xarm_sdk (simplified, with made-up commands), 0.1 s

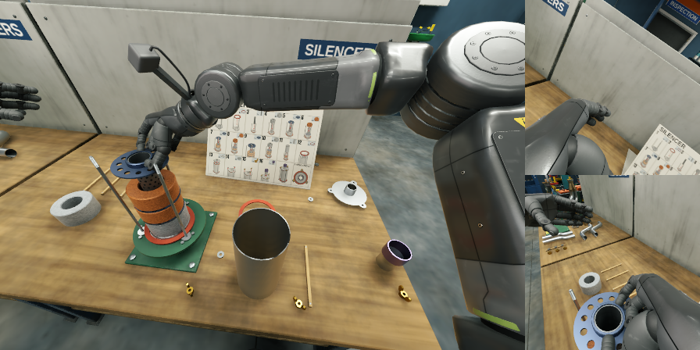R 506 131 275, -29 59 -76, 90 43 -1, 23, tips 15 20 108, 17 76 108, 5 40 64, -10 37 59, -21 38 54. L 594 312 366, 32 -88 -35, -94 -34 0, 96, tips 15 16 121, 21 -110 122, 4 -111 123, -13 -110 120, -27 -107 101. Base. Head -14 31. Camera 169 -20 504, 72 -21 -66, -24 -97 4
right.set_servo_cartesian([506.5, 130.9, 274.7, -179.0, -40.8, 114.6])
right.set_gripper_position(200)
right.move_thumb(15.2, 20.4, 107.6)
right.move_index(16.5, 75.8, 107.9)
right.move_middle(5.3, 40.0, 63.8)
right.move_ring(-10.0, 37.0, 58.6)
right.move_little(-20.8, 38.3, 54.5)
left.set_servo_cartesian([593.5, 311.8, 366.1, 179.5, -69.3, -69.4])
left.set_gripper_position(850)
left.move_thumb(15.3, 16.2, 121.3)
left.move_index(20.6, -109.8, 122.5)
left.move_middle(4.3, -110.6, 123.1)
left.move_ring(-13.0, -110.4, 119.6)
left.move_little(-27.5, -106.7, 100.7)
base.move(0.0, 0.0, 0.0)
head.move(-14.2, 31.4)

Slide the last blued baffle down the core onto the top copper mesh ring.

right.set_servo_cartesian([505.1, 130.4, 255.1, -178.9, -40.8, 114.5])
right.set_gripper_position(71)
right.move_thumb(16.7, 35.6, 102.7)
right.move_index(17.8, 64.0, 104.2)
right.move_middle(5.3, 39.9, 63.8)
right.move_ring(-10.3, 36.5, 58.1)
right.move_little(-19.4, 38.5, 54.0)
left.set_servo_cartesian([593.5, 311.7, 366.1, 179.5, -69.2, -69.4])
left.move_middle(4.4, -110.5, 123.1)
left.move_little(-28.6, -108.5, 99.4)
base.move(0.1, 0.0, 0.0)
head.move(-14.0, 31.4)
